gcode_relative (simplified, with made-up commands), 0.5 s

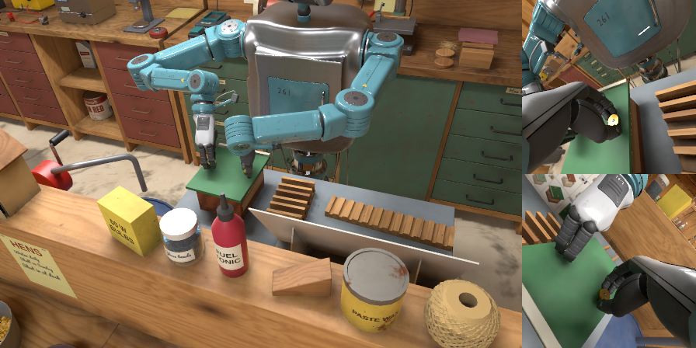R 435 -166 120, 0 1 -100, 96 27 0, 21, tips 14 29 124, 23 65 125, 7 64 125. L 439 -50 119, 0 0 -100, 86 51 0, 21, tips 16 -28 124, 24 -64 125, 6 -64 125. Base. Camera 1220 353 835, -69 -32 -64, -37 93 -6

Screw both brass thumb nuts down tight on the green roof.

T1 G91 G1 X-0.7 Y0.7 Z-0.6 A-0.1 B-0.3 C16.1 S23.5
T1 M100 (thumb) -0.2 -1.1 0.2
T1 M100 (index) 0.1 0.4 0.1
T1 M100 (middle) 0.0 1.9 0.2
T2 G91 G1 X0.4 Y0.8 Z0.1 A0.1 B-0.3 C16.0 S27.4
T2 M100 (thumb) 0.1 3.1 0.2
T2 M100 (index) 0.2 -3.2 0.1
T2 M100 (middle) 0.0 -3.1 0.2
